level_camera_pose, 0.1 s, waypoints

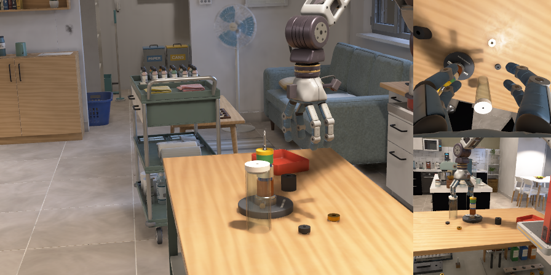R 226 372 1531, 0 100 0, 44 0 -90, 86, tips 19 -51 146, 18 51 146, -18 50 147, -18 -51 147. Camera 572, -1 23 97, 100 3 0
R556593633500600500544500410086t500500500i500500500m500500500r500500500

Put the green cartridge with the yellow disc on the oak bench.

R542580642500600500523500403087
